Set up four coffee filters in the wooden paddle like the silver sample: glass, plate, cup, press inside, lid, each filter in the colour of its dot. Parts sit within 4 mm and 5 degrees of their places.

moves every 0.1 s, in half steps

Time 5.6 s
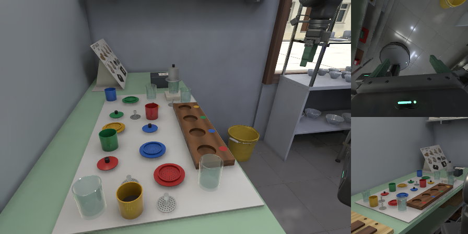C528 R634543452500600500567500574110e637436374

R499498498
B501498502
B504493508
B509486516
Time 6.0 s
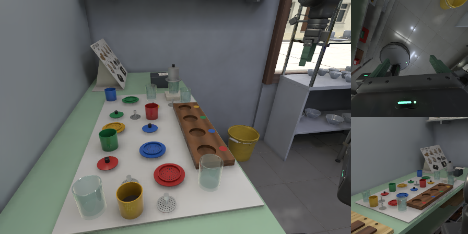C528 R633543454500600500566500575110e637436375

B513479524
B518473532
B522467540
B526461546
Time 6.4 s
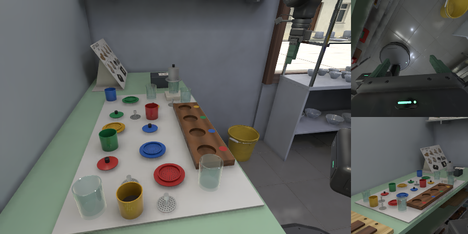C528 R622543465500600500558500582110e634436386

B529456552
B532452557
B535448562
B538446566
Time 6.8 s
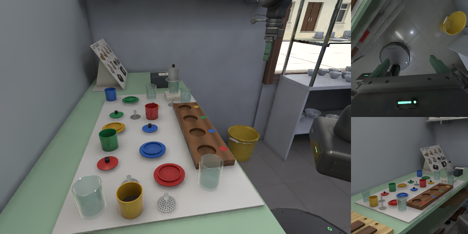C528 R602543483500600500543500590110e628436406

B540444568
B540442570
B540441571
B541441571
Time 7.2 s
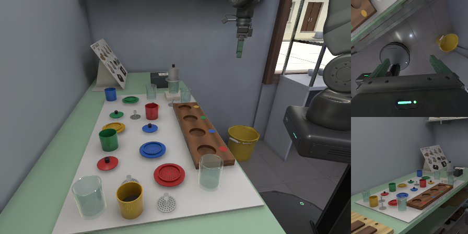C528 R574543499500600500523500597110e616436429

B540442569
B539444567
B537447564
B534450560
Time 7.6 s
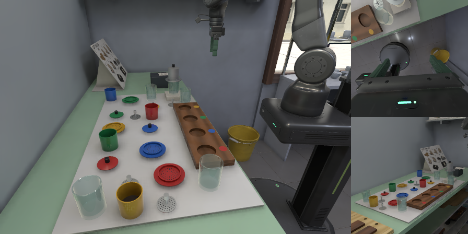C528 R544543508500600500503500600110e599436448

B531454556
B528459550
B524464544
B520469537
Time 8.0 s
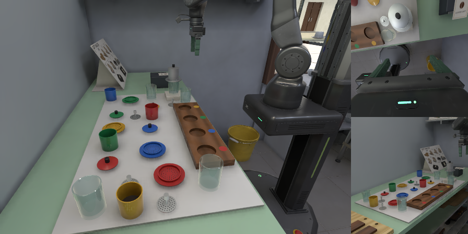C528 R522543510500600500488500599110e585436459

B516475529
B512481521
B507488513
B503495506
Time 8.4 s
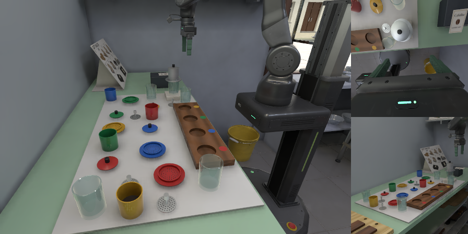C528 R513543511500600500483500599110e577436464

hold
hold
hold
hold
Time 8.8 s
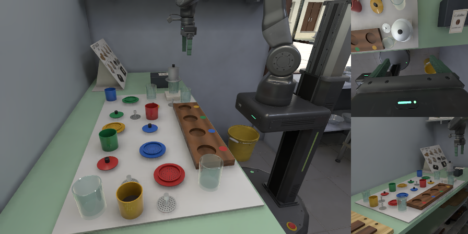C528 R513543511500600500483500598110e577436464

E492508
E472530
E447557
E432573
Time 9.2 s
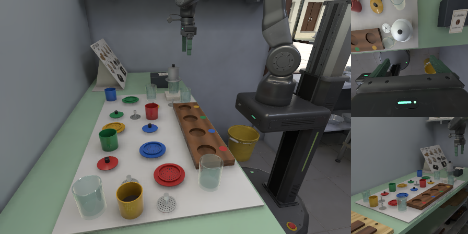C528 R513543511500600500483500599110e577436464

E437567
E459544
hold
hold
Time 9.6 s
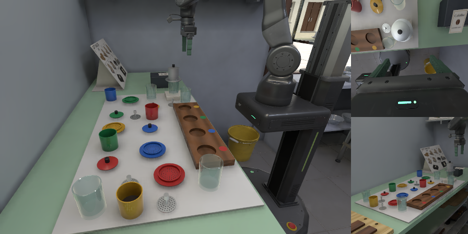C528 R513543511500600500483500599110e577436464

hold
hold
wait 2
R482510491500504500471
R459522484500506500500
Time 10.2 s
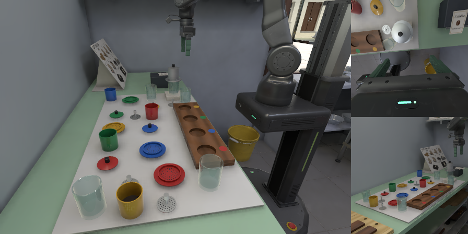C528 R511545510500600500485500599110e576436465

R434534475500510500500
R421542470500514500500
R413546468500514500500
R411546468500514502500
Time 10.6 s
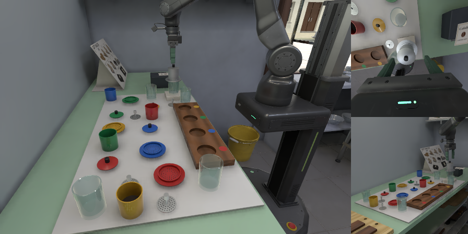C528 R493554504501600500494500600081e561442466

R413548468500514502500
R416548467501514502500
R419552470501514502500
R427556471500512502500
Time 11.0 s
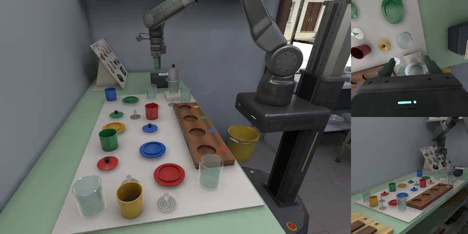C528 R475566497500600500505500600081e545452465

R443556480500508500500
R462552486500506500500
R482540491500504502500
R495528497
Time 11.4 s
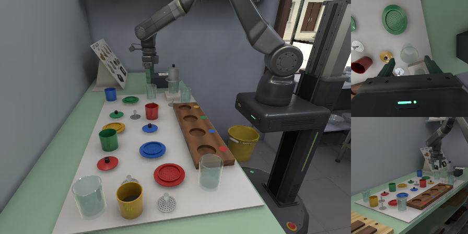C528 R467576495501600500508500600081e535460465

R500512498
hold
hold
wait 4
R502496499
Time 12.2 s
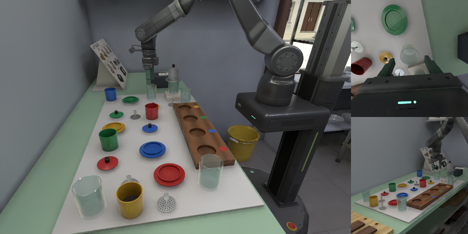C528 R467577495500600500508500600081e534461465

hold
hold
hold
R504514499
R505532497
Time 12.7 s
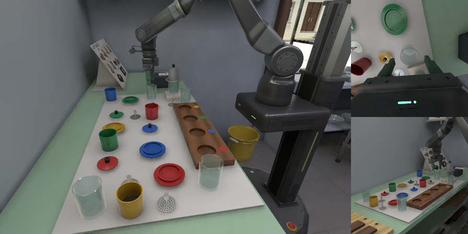C528 R467579494500600500508500600081e534461465

R504542499
R502542499
R502534499
R502524499
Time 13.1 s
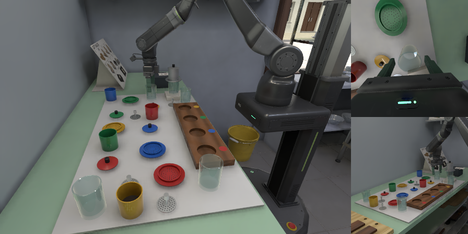C528 R468588494500600500508500600081e530466466

R502510499
hold
hold
R500498500500500500472
hold
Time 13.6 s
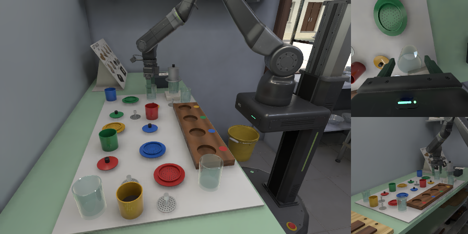C528 R467589494500600500508500600081e529466466

R502500499
hold
hold
hold
R502498499502500500492
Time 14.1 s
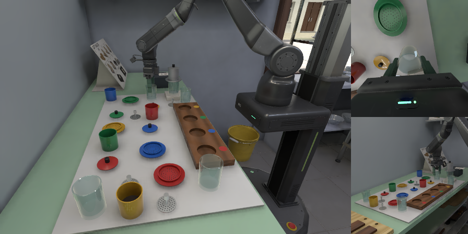C528 R467589494500600500508500600059e529466466

hold
hold
hold
R502476499500500500490
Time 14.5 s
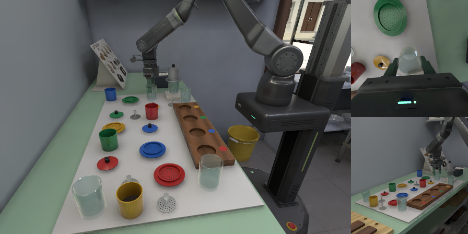C528 R468588494500600500508500600059e529466466

R508454494
R527440476
R547440458
R563454444
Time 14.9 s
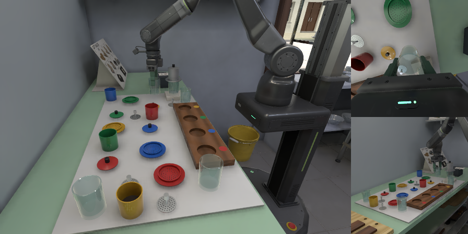C528 R474577488500600501508499600059e537458462

R572476435
R575492432
R575498432
R575500432
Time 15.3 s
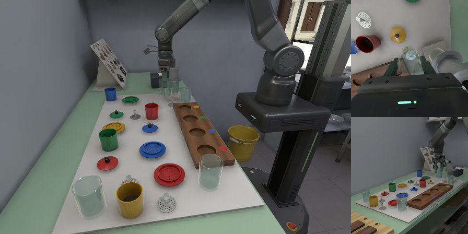C528 R490575474500600501508499600059e548449455

R577502432
R574502434
R571502437
R561506447
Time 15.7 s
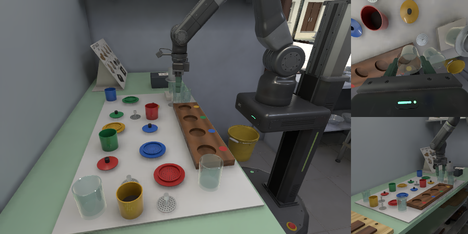C528 R505576460500600501508499600059e557443448

R547508458
R531510473
R520512484
R510508492
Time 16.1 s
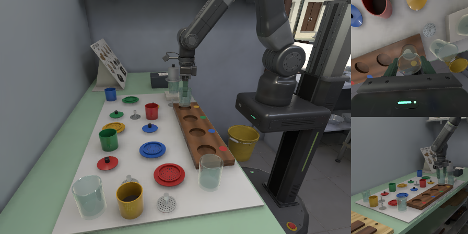C528 R511579455500600501508499600059e560442444

hold
hold
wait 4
R501500502
hold
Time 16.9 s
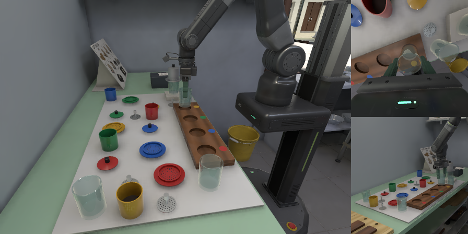C528 R511579455500600501508499600059e559442444

hold
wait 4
R502506499
R502514499
R502522499
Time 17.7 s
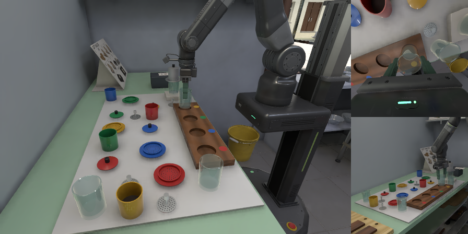C528 R511581455500600501508499600059e558443444

R502524500
R502518500
R502508500500500500521
hold
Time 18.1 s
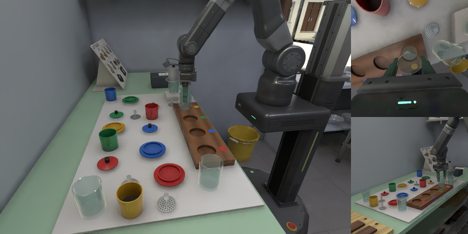C528 R511585455500600501508499600059e554445443

hold
hold
hold
hold
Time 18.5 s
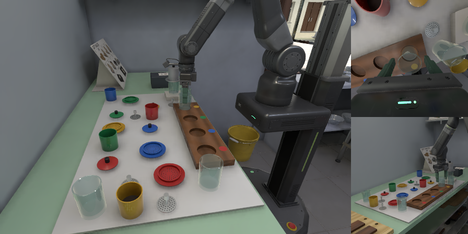C528 R511585455500600501508499600080e554445443

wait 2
R502474500
R501446502500502502500
R503432521500512502500
R505436545500524500500
